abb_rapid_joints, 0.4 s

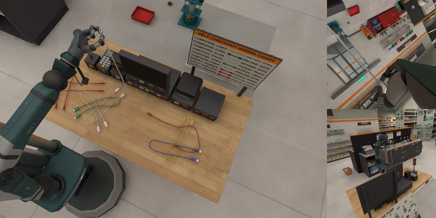R joints -84 4 78 -2 -98, 167 630 1508, 68 70 22, -72 70 0, 6, tips 16 30 108, 19 56 108, 6 45 62. Torso joints 570. Base. Camera 579 268 2088, -15 31 -94, 90 43 0
MoveAbsJ [-83.6,4.0,77.6,-1.8,-97.9], vmax, fine, tool0;
g_MoveTo 6.1;
Set_thumb [16.2,29.7,107.9];
Set_index [18.7,56.1,108.0];
Set_middle [6.3,45.3,62.3];
Set_torso [569.6];
Set_base [0.0,0.0,0.0];

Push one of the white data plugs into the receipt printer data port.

MoveAbsJ [-80.2,0.1,89.0,-9.8,-97.6], vmax, fine, tool0;
g_MoveTo 0.0;
Set_thumb [16.1,34.7,103.9];
Set_index [21.6,44.1,99.1];
Set_middle [6.3,45.7,62.2];
